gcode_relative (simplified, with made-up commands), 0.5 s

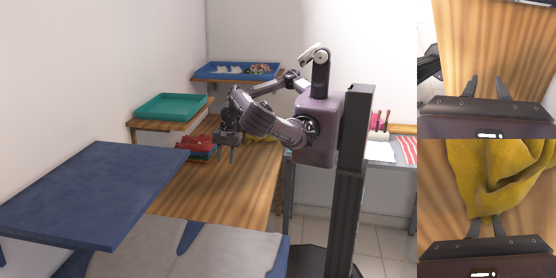R 523 -300 797, 0 0 -100, -100 6 0, 26. L 361 267 972, 8 1 -100, 98 18 8, 40. Base. Camera -209 1468 1624, 44 -81 -39, -89 -46 -3

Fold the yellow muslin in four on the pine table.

T1 G91 G1 X-0.2 Y-0.2 Z-4.1
